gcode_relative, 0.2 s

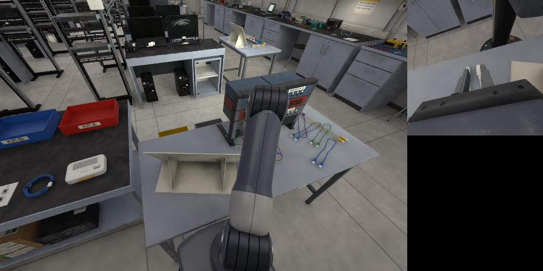R 308 -270 84, -70 -1 -71, -2 100 0, 26. Base. Head -20 45. Camera 18 124 753, 66 -24 -71, -34 -94 0

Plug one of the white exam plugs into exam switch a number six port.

G91 G1 X1.0 Y3.1 Z-4.5 A0.0 B0.2 C-1.5 S26.2
